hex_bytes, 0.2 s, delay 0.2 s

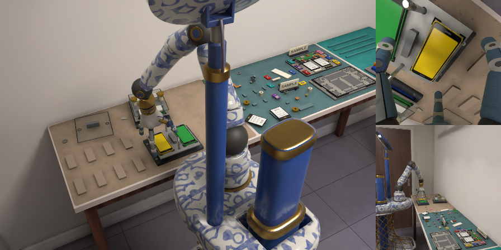R -160 975 1083, 11 99 5, -89 12 -44, 142, tips 0 -82 146, 71 41 147, -70 40 147. Base. Camera 1046, -2 64 77, 100 4 0

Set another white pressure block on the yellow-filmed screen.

7647B97587EA82091317380087F8007A17C48018637C4801800800800
